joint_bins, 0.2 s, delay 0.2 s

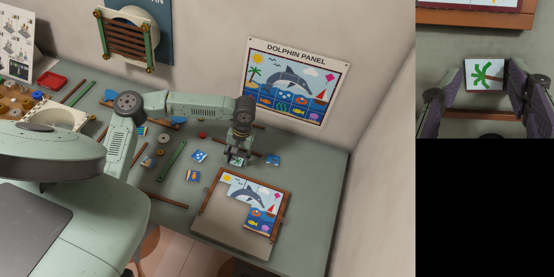R joints -23 102 85 97 77 93 102, 687 -235 26, 0 0 -100, -5 100 0, 54. Torso joints 591. Base. Camera -91 -403 1040, 61 23 -76, 39 -92 4

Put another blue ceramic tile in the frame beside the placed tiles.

128 128 128 128 128 128 128 115 128 128 128 128
